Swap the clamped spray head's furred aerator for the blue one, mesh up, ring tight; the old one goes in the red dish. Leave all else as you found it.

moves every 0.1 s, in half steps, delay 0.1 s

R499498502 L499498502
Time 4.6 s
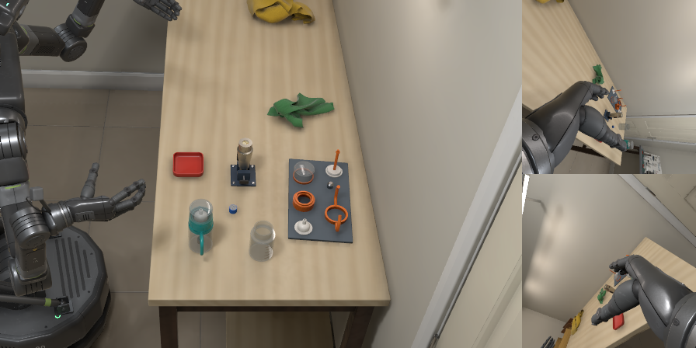C546 R444809538539493592592503461096t515488623i521606624m504606625r487607622l472604602e386887524 L453805703539492408416457468096t515512623i521394624m504394625r487393622l472396602e375867736

R497492501e489494496 L497490501e485484515
R496476500e472476489 L496474500e460456535
R494456499501500498500e461456483 L494454499501500498500e442424546
R496444500e461444480 L493444501e442410543
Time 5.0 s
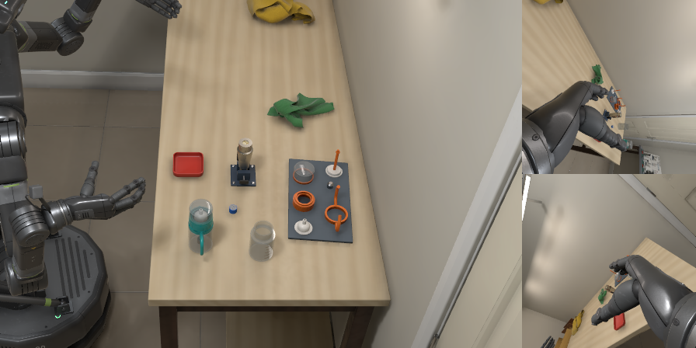C546 R444805538539492592592503461096t515488623i521606624m504606625r487607622l472604602e382883522 L453800703539492408415457468096t515512623i521394624m504394625r487393622l472396602e369859741

R497444501e465440481 L496444503e452410533
R502448501e470442483 L503452504e460416526
R503460502e470450492 L505462503e462426518
R505478503499500502500e470464500 L505482503499500502500e464444515
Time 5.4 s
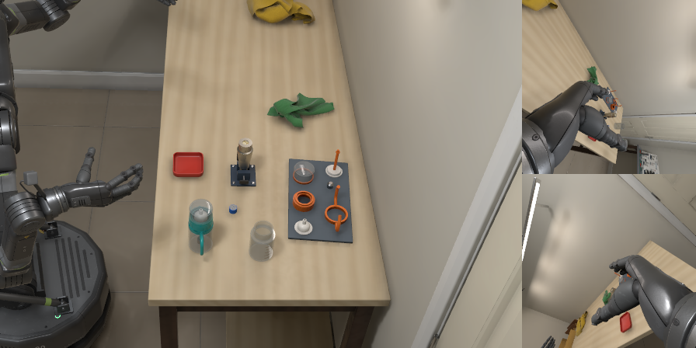C546 R443795538539492592592503461096t515488623i521606624m504606625r487607622l472604602e375871519 L453790703539492408415458468096t515512623i521394624m504394625r487393622l472396602e360842747

R503494502e478484502 L503498502e476470510
hold
R502500501
hold
